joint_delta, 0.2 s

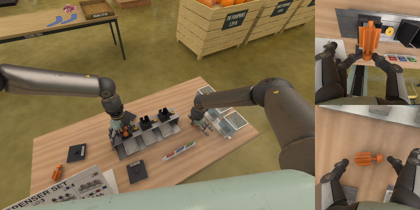R joints 73 33 -126 76 -47 -24 -79, 542 -343 49, 20 -28 -94, -81 -58 0, 97, tips 0 -57 145, 23 100 131, 0 57 147, -23 102 130. L joints 95 27 -122 106 -59 4 -83, 440 122 221, -13 -5 -99, 35 -94 0, 19, tips 0 18 145, 23 -78 145, 0 -18 146, -23 -78 145. Torso joints 887. Base. Camera 129 -10 865, 59 -7 -80, -12 -99 0

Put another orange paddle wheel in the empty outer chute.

R468494523467510494475495t500502500i500502498m500496500r500500500 L486493493486509488492485t500481492i500500500m500528487r500500500 T498 B500500500
